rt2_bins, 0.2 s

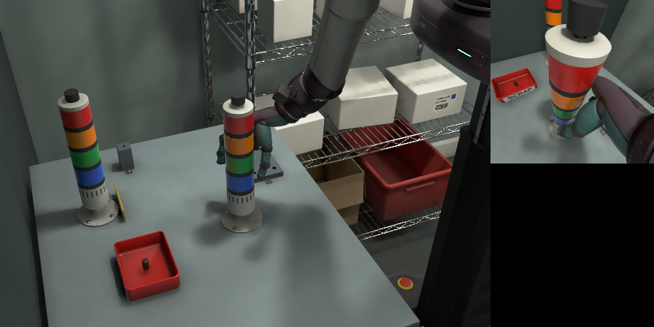R 489 -88 135, 38 26 -89, 57 -82 0, 76, tips 15 1 124, 24 92 126, 7 93 125, -10 40 65, -22 39 59. Base. Camera 803 772 833, -28 -75 -60, -93 36 -2

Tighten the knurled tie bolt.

0 117 121 158 126 129 137 51 128 128 128 128 128 128 128 128 128 128 129 128 128 128 128 128 128 128
